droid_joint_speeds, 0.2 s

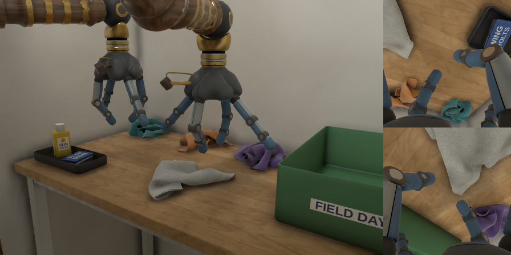R joints 18 -6 -29 94 -3 -88 14, 481 -138 115, 0 0 -100, 100 -5 0, 60, tips 0 -40 179, 146 0 157, 0 39 179, -146 0 158. L joints -56 -10 35 100 6 -92 -4, 468 140 146, 0 0 -100, -91 42 -1, 37, tips 0 28 179, 144 0 160, 0 -28 179, -144 0 159. Torso joints 721. Base. Camera -181 -481 339, 83 50 -25, 52 -86 0

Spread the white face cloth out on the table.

[0.00, 0.05, -0.05, -0.07, 0.03, 0.04, 0.41, 0.53, 0.000, -0.056, 0.000, 0.000, 0.000, 0.000, 0.000, 0.057, 0.000, 0.000, 0.000, 0.000, 0.00, 0.00, 0.00, 0.00, 0.00, 0.00, 0.00, 0.81, 0.000, 0.000, 0.000, 0.000, 0.000, 0.000, 0.000, 0.000, 0.000, 0.000, 0.000, 0.000, 0.000, 0.000, 0.000, 0.00]
